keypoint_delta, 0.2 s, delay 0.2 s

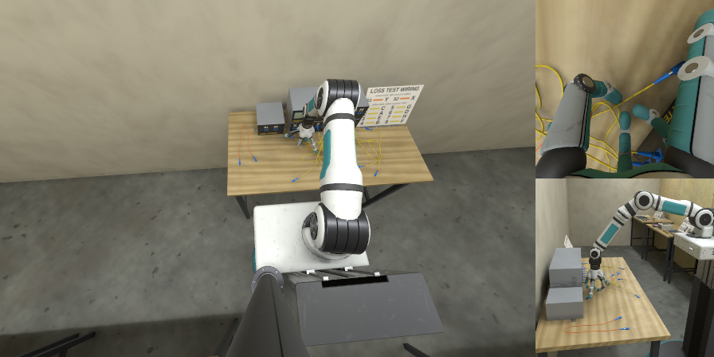R 219 930 680, 0 100 0, 52 0 85, 24, tips 0 -20 132, 113 -37 129, 12 16 133, -11 16 133, -111 -36 131. Base. Camera 950, 0 91 41, 100 0 0

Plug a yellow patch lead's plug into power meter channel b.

R499521507501500501501500501t500500500i500500500m500500499r500500500l498499498
